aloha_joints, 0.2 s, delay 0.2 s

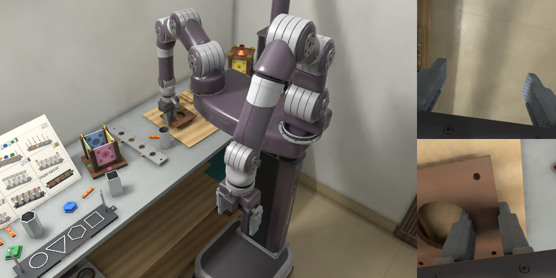R joints 107 63 41 69 -1 7 -12, -47 -529 38, 0 0 -100, 100 -8 0, 31. L joints 3 10 34 106 0 30 -3, 388 207 333, 0 0 -100, 0 100 0, 94. Torso joints 905. Base. Camera 874 542 1108, -57 -51 -65, -66 75 -1
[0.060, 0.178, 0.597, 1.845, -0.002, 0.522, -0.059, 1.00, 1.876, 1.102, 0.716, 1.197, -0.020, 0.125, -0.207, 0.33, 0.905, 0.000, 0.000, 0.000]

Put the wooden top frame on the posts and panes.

[0.061, 0.178, 0.597, 1.845, -0.001, 0.522, -0.060, 1.00, 1.877, 0.812, 0.741, 1.412, -0.019, 0.179, -0.210, 0.00, 0.905, 0.000, 0.000, 0.000]
